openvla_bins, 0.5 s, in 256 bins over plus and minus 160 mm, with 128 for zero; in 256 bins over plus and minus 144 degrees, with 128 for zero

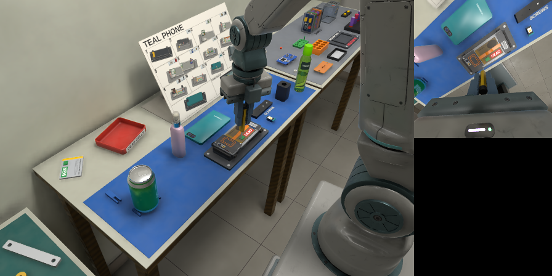R 89 -47 804, 0 75 66, 92 -25 29, 14. Base. Camera 1359, 0 -75 -67

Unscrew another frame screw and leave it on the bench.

128 131 130 128 128 128 0 128 128 128
